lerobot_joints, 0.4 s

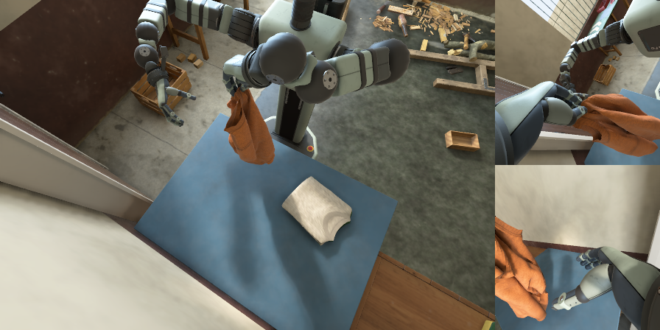R joints 133 73 62 112 27 -30 -11, 479 -173 1144, -18 86 -47, 98 18 -5, 80, tips 13 -7 104, 18 85 105, 3 86 105, -10 86 102. L joints 142 17 53 57 -39 -90 -33, 441 23 1315, 3 -11 -99, 29 95 -10, 0, tips 16 -40 102, 18 -51 106, 3 -48 105, -11 -42 102. Torso joints 709. Base. Camera 737 241 1748, -30 -23 -93, -52 85 -5
{"right_j1.pos": 132.8, "right_j2.pos": 73.2, "right_j3.pos": 62.0, "right_j4.pos": 111.6, "right_j5.pos": 27.3, "right_j6.pos": -30.0, "right_j7.pos": -11.1, "right_grip.pos": 99, "right_thumb_x.pos": 13.1, "right_thumb_y.pos": -6.9, "right_thumb_z.pos": 104.1, "right_index_x.pos": 17.6, "right_index_y.pos": 85.0, "right_index_z.pos": 105.0, "right_middle_x.pos": 3.3, "right_middle_y.pos": 85.7, "right_middle_z.pos": 105.1, "right_ring_x.pos": -10.4, "right_ring_y.pos": 86.0, "right_ring_z.pos": 102.2, "left_j1.pos": 142.4, "left_j2.pos": 16.7, "left_j3.pos": 53.3, "left_j4.pos": 56.9, "left_j5.pos": -39.2, "left_j6.pos": -89.8, "left_j7.pos": -33.1, "left_grip.pos": 0, "left_thumb_x.pos": 15.6, "left_thumb_y.pos": -40.2, "left_thumb_z.pos": 101.8, "left_index_x.pos": 17.6, "left_index_y.pos": -51.3, "left_index_z.pos": 106.4, "left_middle_x.pos": 2.5, "left_middle_y.pos": -48.0, "left_middle_z.pos": 104.9, "left_ring_x.pos": -10.6, "left_ring_y.pos": -42.3, "left_ring_z.pos": 102.5, "t1.pos": 709.4, "forward.pos": 0.0, "left.pos": 0.0, "turn_left.pos": 0.0}

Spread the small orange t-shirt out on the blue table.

{"right_j1.pos": 127.6, "right_j2.pos": 73.4, "right_j3.pos": 61.5, "right_j4.pos": 112.2, "right_j5.pos": 19.5, "right_j6.pos": -29.0, "right_j7.pos": -9.0, "right_grip.pos": 98, "right_thumb_x.pos": 13.1, "right_thumb_y.pos": -5.9, "right_thumb_z.pos": 104.1, "right_index_x.pos": 17.7, "right_index_y.pos": 85.0, "right_index_z.pos": 104.9, "right_middle_x.pos": 3.3, "right_middle_y.pos": 85.5, "right_middle_z.pos": 105.2, "right_ring_x.pos": -10.4, "right_ring_y.pos": 85.9, "right_ring_z.pos": 102.3, "left_j1.pos": 138.4, "left_j2.pos": 15.5, "left_j3.pos": 58.6, "left_j4.pos": 53.5, "left_j5.pos": -44.0, "left_j6.pos": -96.0, "left_j7.pos": -29.3, "left_grip.pos": 0, "left_thumb_x.pos": 18.6, "left_thumb_y.pos": -68.7, "left_thumb_z.pos": 82.6, "left_index_x.pos": 16.2, "left_index_y.pos": -24.3, "left_index_z.pos": 93.3, "left_middle_x.pos": 3.9, "left_middle_y.pos": -37.0, "left_middle_z.pos": 99.0, "left_ring_x.pos": -10.6, "left_ring_y.pos": -43.1, "left_ring_z.pos": 102.5, "t1.pos": 709.3, "forward.pos": 0.0, "left.pos": 0.0, "turn_left.pos": 0.0}
